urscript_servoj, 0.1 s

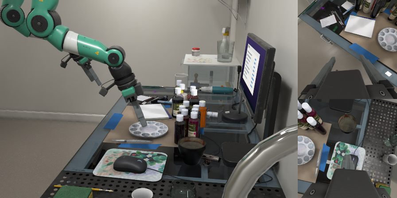R joints 33 -19 91 0 -51 0, 195 -325 156, 30 -19 -93, -54 -84 0, 0. L joints 0 -24 97 0 -44 0, 238 199 180, 48 0 -88, 0 -100 0, 80. Torso joints 629. Base. Camera -294 -1157 557, 50 81 -31, 85 -53 -1
servoj([0.5757, -0.3359, 1.5880, 0.0036, -0.8830, -0.0083]) # right
rq_move(255) # right
servoj([-0.0019, -0.4218, 1.6908, -0.0005, -0.7678, 0.0009]) # left
rq_move(0) # left
set_torso([0.629])
set_base([0.000, 0.000, 0.0000])

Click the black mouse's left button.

servoj([0.5760, -0.3328, 1.5767, 0.0038, -0.8747, -0.0088]) # right
rq_move(254) # right
servoj([-0.0023, -0.4189, 1.6799, -0.0007, -0.7598, 0.0016]) # left
